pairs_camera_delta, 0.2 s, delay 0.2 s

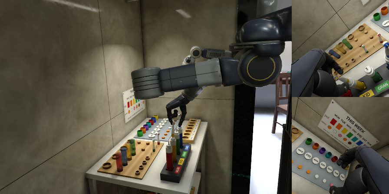R 199 -66 1300, 6 97 22, -93 -3 37, 50, tips 15 15 124, 23 79 125, 7 79 125, -10 40 66, -21 39 60. L 136 114 927, 5 97 23, 92 4 -38, 11, tips 16 -29 124, 15 -65 126, 7 -44 65, -10 -42 58, -22 -41 52. Base. Camera 545, -6 -97 -23

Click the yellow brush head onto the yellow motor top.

R: position x=+0 y=+0 z=+0 rotation rx=+0.0 ry=+0.0 rz=-0.1 grip=+1 thumb thumb_x=+0 thumb_y=+0 thumb_z=+0 index index_x=+0 index_y=+0 index_z=+0 middle middle_x=+0 middle_y=+0 middle_z=+0 ring ring_x=+0 ring_y=+0 ring_z=-1 little little_x=-1 little_y=+1 little_z=-1 | L: position x=+6 y=+27 z=+10 rotation rx=-0.3 ry=+0.2 rz=-0.3 grip=+6 thumb thumb_x=+0 thumb_y=+4 thumb_z=+0 index index_x=+0 index_y=-4 index_z=+0 middle middle_x=+0 middle_y=+0 middle_z=+6 ring ring_x=+0 ring_y=+1 ring_z=+6 little little_x=+1 little_y=+1 little_z=+5 | base forward=+0 left=+0 turn_left=+0.0
